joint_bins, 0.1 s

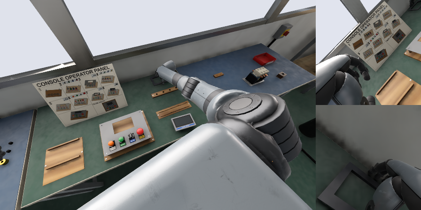R joints 40 32 -31 32 43 -30 12, 702 -440 17, 2 0 -100, 98 -17 2, 96, tips 17 -17 120, 30 110 121, 6 112 122, -18 111 119. L joints 49 129 -72 138 109 -22 -9, 420 393 291, 0 0 -100, -91 42 0, 19, tips 18 -21 108, 26 -70 109, 6 -44 75, -13 -40 67. Torso joints 824. Base. Head -33 57. Camera 109 -38 715, 45 -29 -84, -54 -84 0

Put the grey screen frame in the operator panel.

127 128 127 130 123 128 132 255 128 128 128 128 128 128 128 128 128 128 128 128 128 128 128 128 128 128 129 52 128 128 128 128 128 128 128 128 128 128 128 128 128 128 128 128 128 128
